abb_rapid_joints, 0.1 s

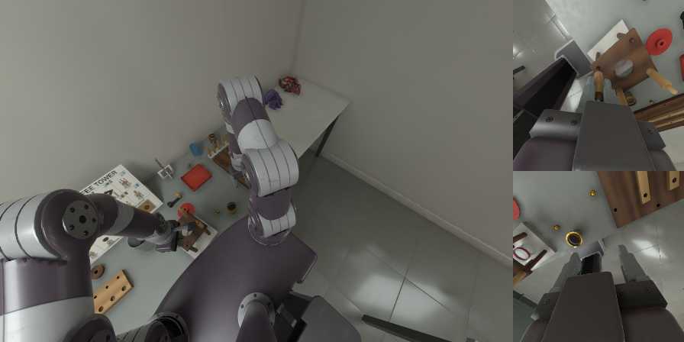R joints 26 14 49 108 3 10 -15, 310 -307 240, 0 1 -100, -24 -97 -1, 70. L joints -30 14 44 113 -2 9 80, 293 53 249, 0 1 -100, 74 -68 0, 17. Torso joints 884. Base. Head -48 58. Camera -12 -52 965, 36 -39 -85, -74 -67 0
T_ROB_R: MoveAbsJ [25.7,13.6,48.7,107.7,3.2,10.0,-15.0], vmax, fine, tool0;
T_ROB_R: g_MoveTo 70.4;
T_ROB_L: MoveAbsJ [-30.4,14.1,44.3,112.6,-2.3,9.0,80.0], vmax, fine, tool0;
T_ROB_L: g_MoveTo 16.5;
Set_torso [884.0];
Set_base [0.0,0.0,0.0];
Set_head [-47.7,58.0];

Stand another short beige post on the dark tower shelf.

T_ROB_L: MoveAbsJ [-30.5,16.1,45.7,111.5,-3.0,6.7,80.8], vmax, fine, tool0;
T_ROB_L: g_MoveTo 0.0;
Set_base [0.0,0.2,0.0];
